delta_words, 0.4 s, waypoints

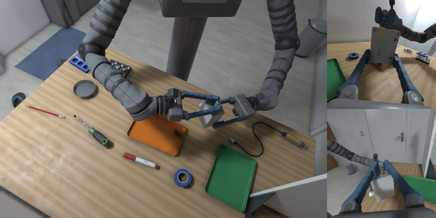R 227 527 340, 100 -2 7, 7 1 -100, 16. L 251 635 358, -94 0 -33, -33 0 94, 69. Camera 1517, 9 86 51, 100 -10 0

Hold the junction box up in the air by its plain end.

R down 8 near 4 close 3 L right 0 close 10
